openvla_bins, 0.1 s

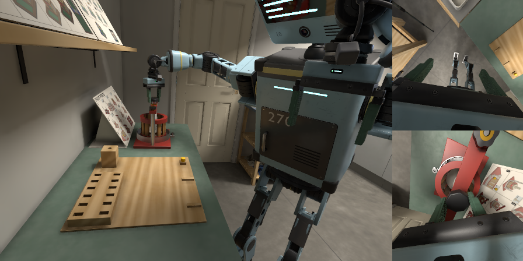R -239 -173 1170, -7 94 34, -73 18 -65, 49. L 248 -5 404, -8 94 34, -69 -30 66, 110. Base. Camera 494, 8 -94 -34

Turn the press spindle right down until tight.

127 128 128 124 166 141 90 128 128 128 128 128 128 255 128 128 128
